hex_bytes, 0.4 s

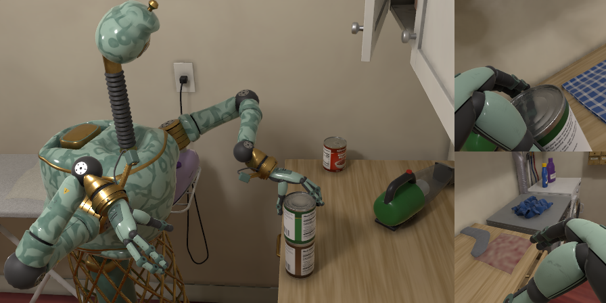R -148 581 690, 77 63 0, -2 2 -100, 81, tips 13 -10 103, 18 89 104, 3 90 105. L 137 759 1022, 28 88 -39, -93 35 12, 81, tips 12 18 99, 18 -90 104, 4 -78 105. Camera 1830, -3 50 87, 100 7 0

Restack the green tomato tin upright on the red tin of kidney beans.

7F87FD7F18008008000008008008008008008008008008008048047F28008008003608096708367F593A8137FD8617FD
